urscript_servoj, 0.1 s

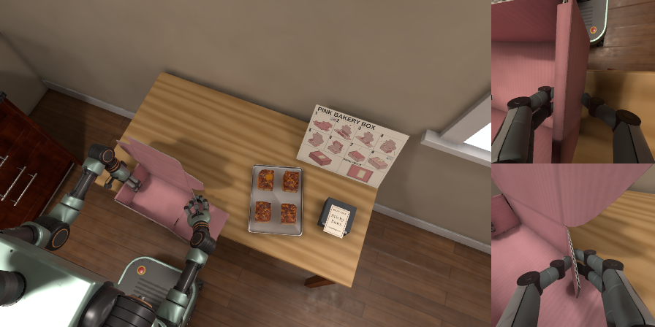R joints -14 3 96 53 -42 27, 492 -134 860, 68 51 -53, 61 -80 0, 0, tips 0 -8 144, 12 5 146, -12 6 146. L joints 11 -3 82 15 -100 -91, 451 146 831, -12 -30 -95, 4 95 -31, 22, tips 0 19 143, 12 -20 145, -12 -20 145. Torso joints 823. Base. Camera 213 -458 2208, 35 14 -93, 38 -93 1
servoj([-0.2389, 0.0536, 1.6808, 0.9174, -0.7357, 0.4779]) # right
rq_move(255) # right
set_thumb([0.000, -0.008, 0.144]) # right
set_index([0.012, 0.005, 0.146]) # right
set_middle([-0.012, 0.006, 0.146]) # right
servoj([0.1968, -0.0553, 1.4344, 0.2546, -1.7484, -1.5870]) # left
rq_move(211) # left
set_thumb([0.000, 0.019, 0.143]) # left
set_index([0.012, -0.020, 0.145]) # left
set_middle([-0.012, -0.020, 0.145]) # left
set_torso([0.823])
set_base([0.000, 0.000, 0.0000])

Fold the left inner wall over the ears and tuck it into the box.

servoj([-0.2373, 0.0524, 1.6737, 0.9176, -0.7367, 0.4727]) # right
set_thumb([0.000, 0.010, 0.134]) # right
set_index([0.012, -0.012, 0.137]) # right
set_middle([-0.012, -0.010, 0.138]) # right
servoj([0.1988, -0.0276, 1.4251, 0.3204, -1.7453, -1.5895]) # left
rq_move(241) # left
set_thumb([0.000, -0.004, 0.133]) # left
set_index([0.012, -0.001, 0.139]) # left
set_middle([-0.012, -0.001, 0.139]) # left
set_base([0.000, 0.000, 0.0002])
